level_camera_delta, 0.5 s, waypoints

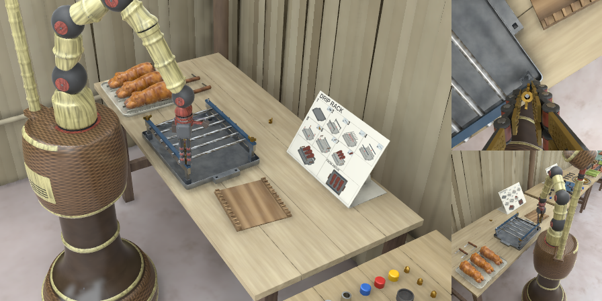R -153 1329 1798, 0 100 0, -5 0 -100, 15. Base. Camera 1462, 0 58 81, 100 0 0

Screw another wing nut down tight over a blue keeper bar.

R501500498499497500532 B500500500
